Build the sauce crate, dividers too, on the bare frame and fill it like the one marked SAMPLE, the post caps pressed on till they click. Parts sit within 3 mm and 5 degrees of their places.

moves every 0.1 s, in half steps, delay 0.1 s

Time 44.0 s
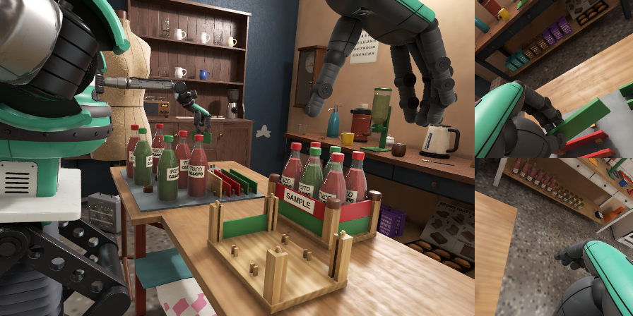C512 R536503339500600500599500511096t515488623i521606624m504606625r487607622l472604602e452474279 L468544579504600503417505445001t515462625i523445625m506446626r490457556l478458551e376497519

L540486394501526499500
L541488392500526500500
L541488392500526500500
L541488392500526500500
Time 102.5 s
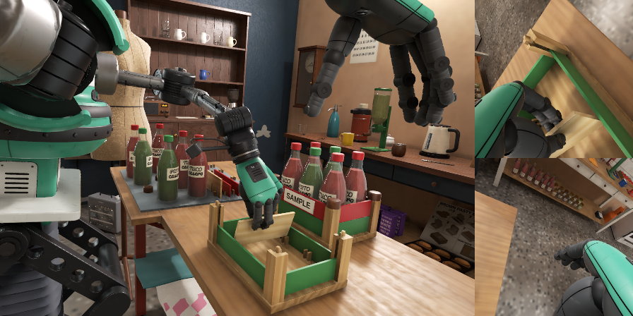C512 R537503339500600500599500511096t515488623i521606624m504606625r487607622l472604602e452474279 L517568412512592537450473582001t515462624i523445625m507445625r490457556l478459551e458500485

L499500501489500494500
L494498511481500488500
L491496517475500485500
L490498518475500485500
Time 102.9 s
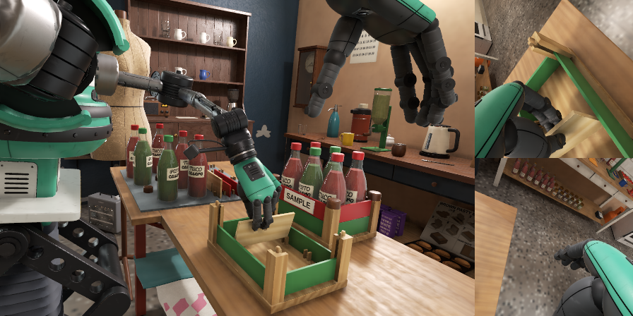C512 R537503339500600500599500511096t515488623i521606624m504606625r487607622l472604602e452474279 L516568413519594527448486584001t515462624i523446625m507445625r490457556l478459551e453502491

L490500518475500485500
L490504515476500487500
L493506510485500492500
L497506506
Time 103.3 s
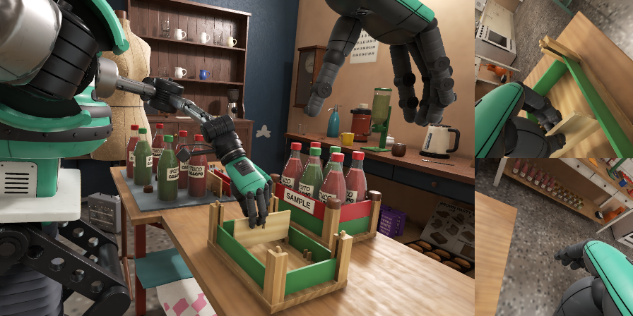C512 R536503339500600500599500511096t515488623i521606624m504606625r487607622l472604602e452474279 L515569416527595512448504585001t515462624i523445625m507445625r490457556l478459551e445507500

hold
L501502501500500500500
L500500500
hold
L500500500
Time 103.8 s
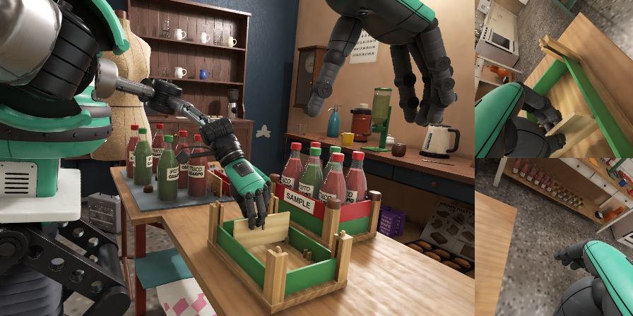C512 R537503339500600500599500511096t515488623i521606624m504606625r487607622l472604602e452474279 L515570416527596512448504585001t515462624i523445625m507445625r490457556l478459551e445508500

L500508500
L500514500501500499500
L499516501
L499512501t500492498i499504499m499505498
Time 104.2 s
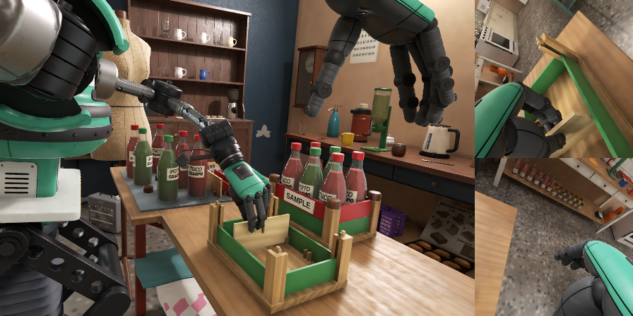C512 R537503339500600500599500511096t515488623i521606624m504606625r487607622l472604602e452474279 L515572416528595512448504585002t515462624i523445625m507445625r490457556l478459551e445509499

Lt500497499i500501499m500502499
L500502500t500501500i500499500m500499500
Lt500501500i500499500
Lt500502500i500498500m500498500
